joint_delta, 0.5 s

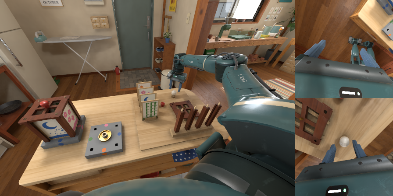R joints 92 59 -111 48 -76 76 -124, 505 -567 86, -1 0 -100, 93 37 -1, 53. L joints -5 116 23 109 120 -97 27, 352 385 342, 0 0 -100, 0 -100 0, 110. Torso joints 390. Base. Head -35 40. Camera 99 -49 528, 63 -44 -64, -57 -82 0

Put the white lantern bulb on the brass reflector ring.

R427467512441525454472491 B500500500
